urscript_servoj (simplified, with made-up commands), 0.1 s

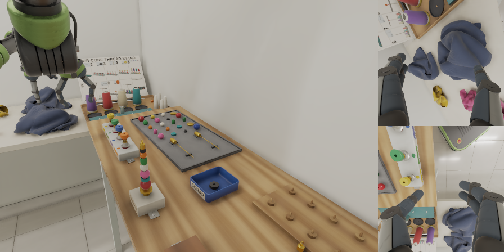R joints -56 22 77 -40 -95 -96, 432 171 155, 0 0 -100, -84 54 0, 70, tips 0 -44 145, 12 43 146, -12 43 147. L joints 28 8 94 -6 -108 -8, 520 467 148, 49 27 -83, -80 -25 -55, 126, tips 0 75 145, 12 -74 147, -12 -74 147. Torso joints 812. Base. Camera -157 -542 419, 84 37 -40, 41 -91 1
right: servoj([-0.9748, 0.3769, 1.3352, -0.7011, -1.6627, -1.6787])
right: rq_move(114)
right: set_thumb([0.000, -0.044, 0.145])
right: set_index([0.012, 0.043, 0.146])
right: set_middle([-0.012, 0.043, 0.147])
left: servoj([0.4826, 0.1459, 1.6383, -0.1112, -1.8788, -0.1411])
left: rq_move(0)
left: set_thumb([0.000, 0.075, 0.145])
left: set_index([0.012, -0.074, 0.147])
left: set_middle([-0.012, -0.074, 0.147])
set_torso([0.812])
set_base([0.000, 0.000, 0.0000])

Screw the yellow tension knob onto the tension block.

halt
